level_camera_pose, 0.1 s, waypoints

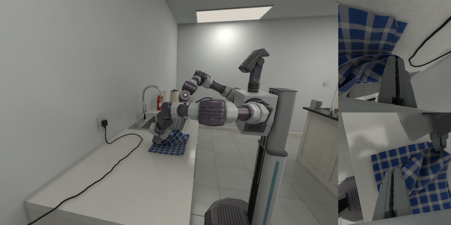R 46 349 876, -24 85 -47, -96 -15 23, 2. L -91 418 868, -31 80 51, -91 -40 7, 2. Camera 1387, 0 26 97, 100 -1 0
R512587469476585453404485523002 L477604467469580551409460507002

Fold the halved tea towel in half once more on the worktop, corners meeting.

R507590469477585453404486523000 L476613465466578552409458505000
